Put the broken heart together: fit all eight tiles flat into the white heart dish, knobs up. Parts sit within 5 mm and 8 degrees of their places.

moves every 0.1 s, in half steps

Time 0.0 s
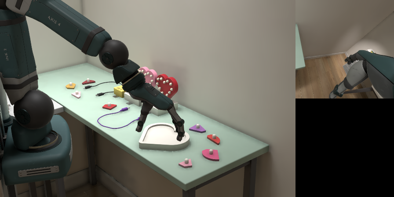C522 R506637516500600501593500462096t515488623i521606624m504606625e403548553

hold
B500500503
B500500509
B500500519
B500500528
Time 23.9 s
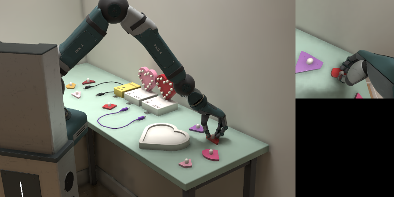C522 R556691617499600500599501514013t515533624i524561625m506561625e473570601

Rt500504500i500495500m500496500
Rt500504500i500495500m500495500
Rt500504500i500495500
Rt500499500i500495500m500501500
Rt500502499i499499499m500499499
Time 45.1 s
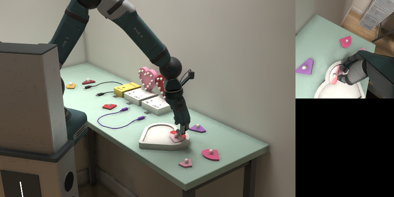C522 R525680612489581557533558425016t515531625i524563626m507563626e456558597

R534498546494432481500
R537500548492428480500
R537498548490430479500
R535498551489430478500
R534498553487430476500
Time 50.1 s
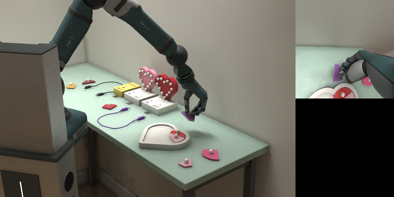C522 R537674631472594518595530491006t515536625i524557626m506558626e458559603

R468502458511556522500
R468502458510556521500
R468502458508558520500
R467500460508558520500
R466500462506558519500
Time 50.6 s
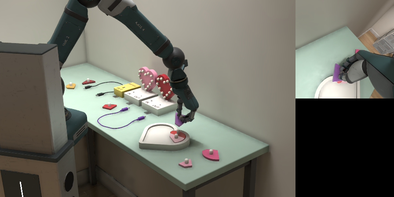C522 R528674621472586543570549448006t515536625i524557626m506558626e454557599

R466500462503558519500
R464502460503558519500
R466500462502558518500
R465500463499558519500
R466502464499558519500
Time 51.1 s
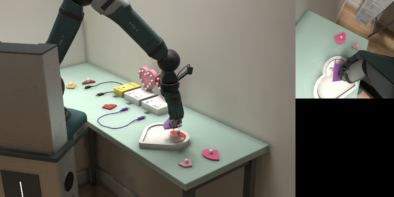C522 R518674610488580559517560422006t515536625i524557626m506558626e451555596

R468506468497554518500
R471514472497548515500
R479526481498536510500
R487536491498520506500
R495530497
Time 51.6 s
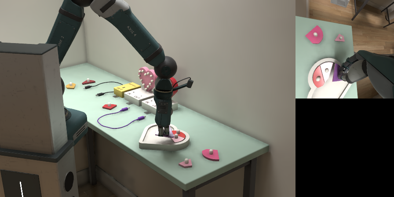C522 R512679604502581559479558421006t515536625i524557626m506558626e452556594

R500516500499502502500
R500506500
R500504500
hold
hold
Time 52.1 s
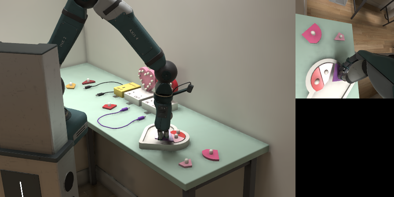C522 R512682604502581559478558421006t515536625i524557626m506558626e454557594

R500500503
hold
R500500500
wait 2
R503502502501496498500
R505504503501494498500
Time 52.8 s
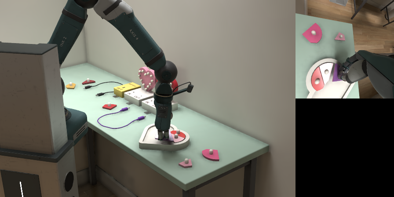C522 R512682604501581559479558421006t515536625i524557626m506558626e454557594

R505508503501496498500
R502512501
R500510500
R500506500
R500504500
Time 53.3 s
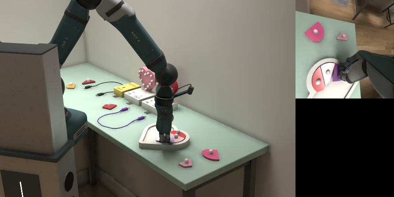C522 R513684604501581559481558421006t515536625i524557626m506558626e456558595

R500504500t500504499m500498499
Rt500501500i500499500m500499500
R500502500t500499500i500501500m500501500
Rt500497500i500504500m500503500
Rt500497500m500504500
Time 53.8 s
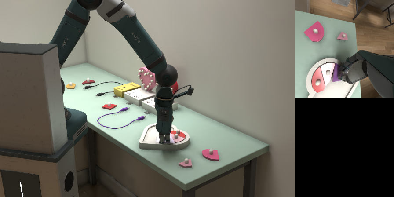C522 R513685604501581559481558421009t515534625i524559626m506560626e457558595

hold
Rm500500499
hold
Ri500499500
R500500503t500500499m500499500
R499500504
R497502508
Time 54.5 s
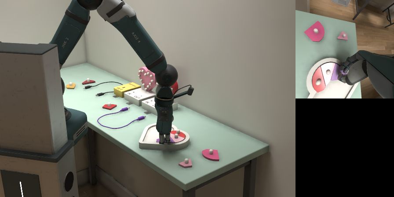C522 R513685605501581559481558421013t515533625i524561626m506561625e457558595

R497500508500500500500
R498496503
R500494500
R500496500
hold
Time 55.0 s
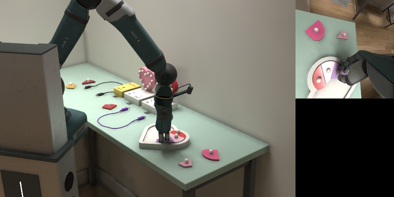C522 R512684606501581559481558421013t515532624i524560626m506561625e456558595

hold
hold
R500490500t500498500i500502499m500502500
R500482500
R497478505501496498500t500499500i500502500
R492478511501488498500
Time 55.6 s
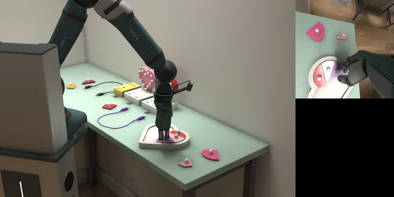C522 R512681606501581559483558421016t515531624i524562625m506562625e454556595

R480486532502468494500
R467496558504448488500
R456500577505432486500
R452500586503424485500
R450500589503420482500
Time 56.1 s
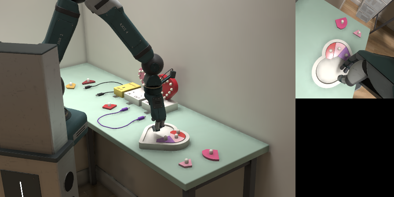C522 R503680620482580557522560423016t515531624i524563625m506562625e445553600

R447498590503418482500
R448498593503418482500
R448498595503420482500
R444498598504420481500
R441498598502420480500
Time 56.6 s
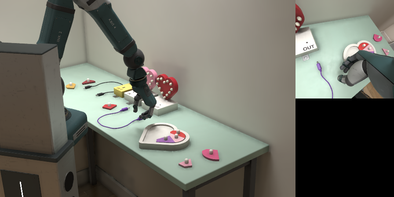C522 R487679646458585533581551472016t515531624i524563625m506562625e438551606

R440500600502420480500
R439500601502420480500
R436498602503420478500
R435498601504422476500
R433498600504424476500
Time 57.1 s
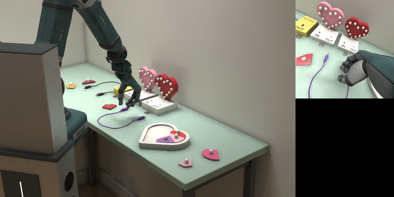C522 R472679670463593502586533540016t515531624i524563625m506562625e433552614

R433498600504424476500
R433500600506424475500
R433504592506428475500
R442514576506440477500
R454524558505454482500
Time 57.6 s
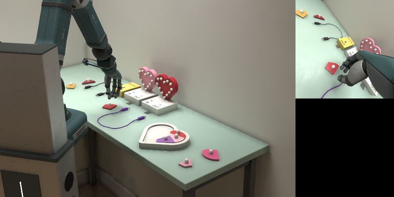C522 R457681693490599489547515587016t515531624i524563625m506562625e430554624

R473524535502474490500
R487518515
R495510504
hold
hold
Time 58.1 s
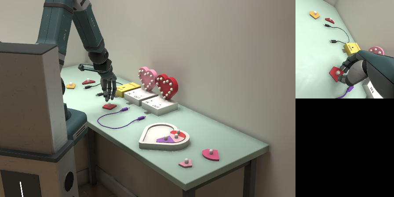C522 R454685698495599489537512592016t515531624i524563625m506562625e430557629

hold
R498506503500498500500
R497510508
R496512509
R495512507
R498518503
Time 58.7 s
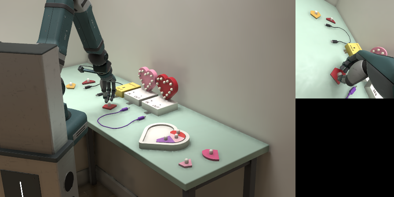C522 R453687700495599489536512592016t515531624i524563625m506562625e431558632

R500524500
R500520500
R500510500
R500504500
hold
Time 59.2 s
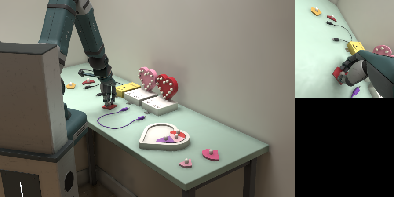C522 R453691700495599489536512592016t515531624i524562625m506562625e432560635

hold
Rt500504500i500495500m500495500
hold
Rt500504500i500495500m500495500
Rt500502500i500494500m500499500
Rt500499500i500495500
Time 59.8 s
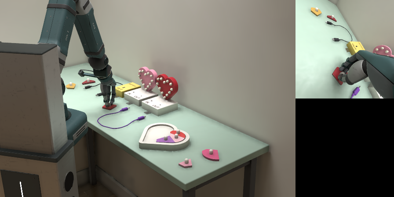C522 R453691700495599489536512592008t515534624i524556626m506559626e432560635

Ri500494500
Rt500504499i499499499m500497499
hold
Ri500501499m500497499
hold
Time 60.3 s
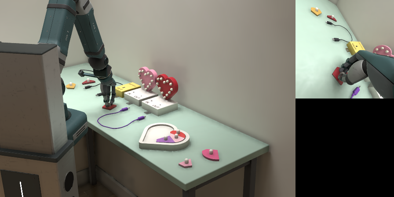C522 R453692700495599489536512592006t515534624i524553625m507558626e432560635

R500502500m500497499
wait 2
R500500500
hold
R500496500
R500492500
R500486500
R501476498
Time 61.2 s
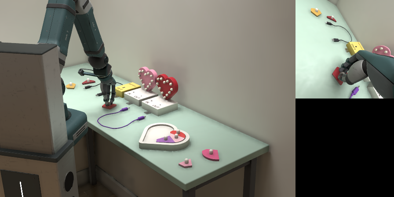C522 R453690700495599489536512592006t515534624i524553625m507558626e432559634

R505456489500504500500
R513440475499508502500
R527444448499518504500
R540458425498528506500
R550478411497534508500
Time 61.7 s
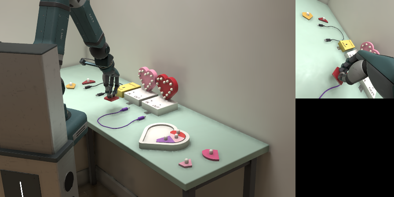C522 R458677689491599489548514587006t515534624i524553625m507558626e428552619

R555494404497536508500
R556500398495538507500
R558500396495538507500
R559500397497538505500
R559502397497538505500
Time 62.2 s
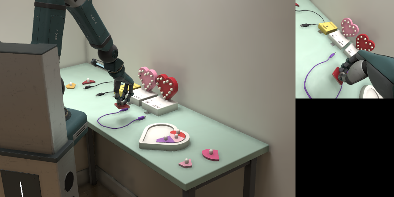C522 R472676663481598492574519564006t515534624i524553625m507558626e427549606

R559502395497538505500
R557502394495538504500
R560500393495538504500
R558500392497538505500
R558502392497538505500
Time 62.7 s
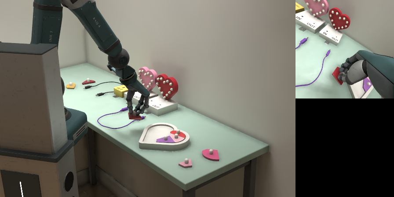C522 R486676637474597498591525533006t515534624i524553625m507558626e427548599

R557502391497538505500
R554504394497538505500
R550506403497534505500
R536520428498524503500
R523532453499514502500
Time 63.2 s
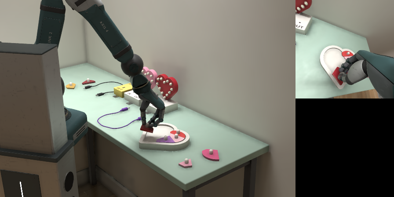C522 R498678614470595505595530504006t515534624i524553625m507558626e434549597

R511528474
R504516488
R502508494
R502504497
R501502498
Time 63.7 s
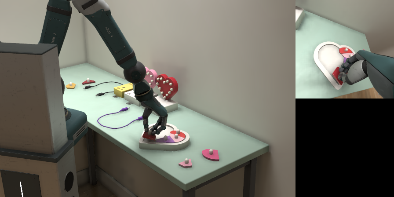C522 R499682611470595505595530501006t515534624i524553625m507558626e439551597

R498502499
hold
hold
hold
R502502501498498499500
R502504504500496497500
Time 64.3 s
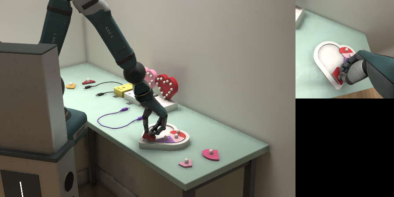C522 R499683611470595505595530501006t515534624i524553625m507558626e440551597

R500508503
R500512500500498500500
R501510498
R500508500500500500500
hold
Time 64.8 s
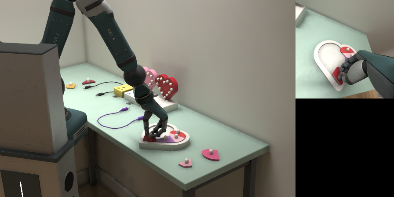C522 R500686611471596504596529503006t515534624i524553625m507558626e442552597

R498504499t501503500
Rt500501500m500499500
R500502500t500499500i500501500m500501500
Rt499497499i500503500m500503500
hold
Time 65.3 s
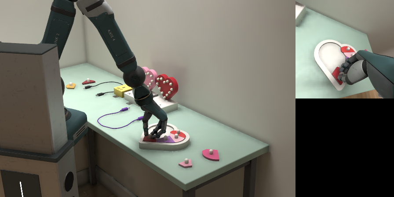C522 R499686611471596504596529503009t515533625i524554625m507559626e443552597

Rt500499500i500503500
Rt500501500i500504500
R498500499i500504501
R497500498
R494498498
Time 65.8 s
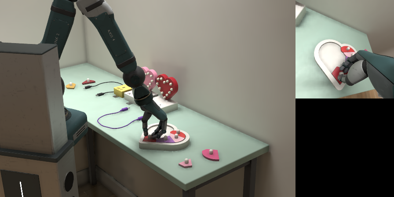C522 R499686611471596504596529503013t515533624i524560626m507561626e443552597

R492498497i500501500
R495496497m500499500
R498494499
hold
R500498500
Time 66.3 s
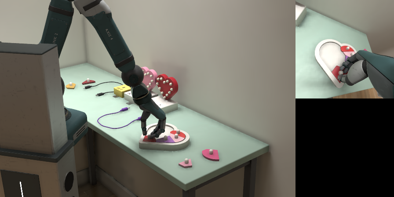C522 R498685610471596504596529503013t515533624i524561626m507561626e441551597

hold
hold
R500490500t500498501i500502500m500502500
R499482502
R497474508500498500500t500499500
R492474519500494500500
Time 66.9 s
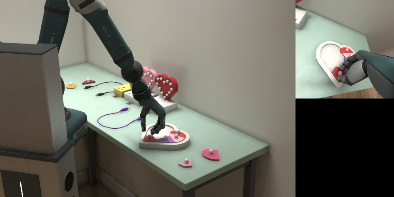C522 R498682611471596504596529504016t515531625i524562626m507562626e437550596

R482482543501488498500
R471494570503482500500
R462500590504476498500
R457500600504474498500
R451500605506472499500
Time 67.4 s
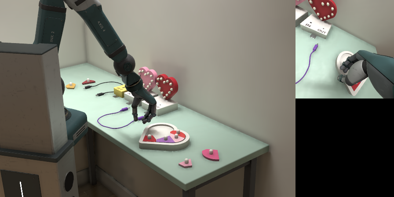C522 R490679629472596501594527522016t515531624i524563626m507562626e432549600

R450500607506472499500
R448500605506472499500
R446500606506472499500
R446500606506472499500
R444500605506472499500
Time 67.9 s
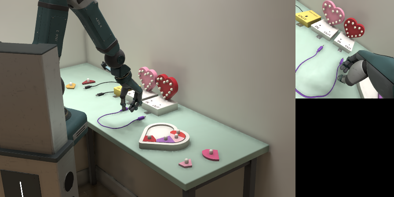C522 R476679658474596497583524550016t515531624i524563626m507562626e431550606

R442500604506472499500
R440500604504474501500
R438500603504474501500
R437500600506472499500
R437500600504472498500
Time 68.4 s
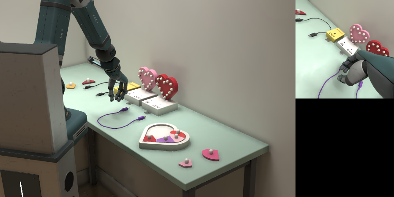C522 R461679684476597493568522570016t515531624i524563626m507562626e430552617

R437500597504472498500
R435500596504474498500
R435500596504474498500
R434502595505474496500
R433502592505474496500
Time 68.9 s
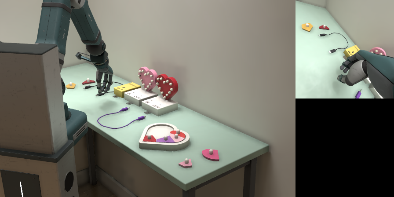C522 R445680709481598490548518586016t515531624i524563626m507562626e428557630

R433500592503474495500
R432500594503472495500
R429500592503474495500
R428500589503474495500
R429500587505474493500
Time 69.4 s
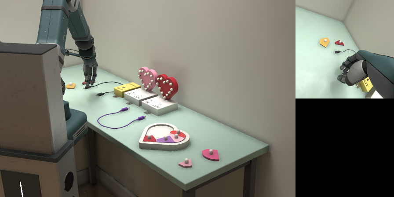C522 R428679734488599488526514596016t515531624i524563626m507562626e423565644

R429500587505474493500
R429500587505474493500
R428502586505476493500
R427502583505476493500
R431504578505476493500
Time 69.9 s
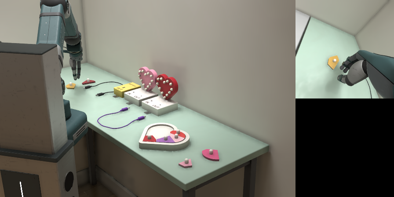C522 R409680757497599489503511599016t515531624i524563626m507562626e415577658

R443516565505480493500
R457526548505486496500
R474524526
R490516508503498500500
R499508502
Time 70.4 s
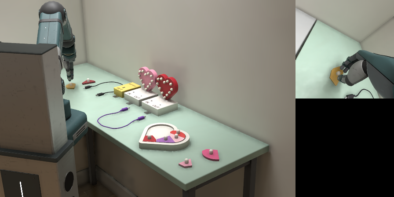C522 R401685766501600492494508599016t515531624i524563626m507562626e411587665

R500506500500500500500
hold
hold
hold
R500502503
R499506504
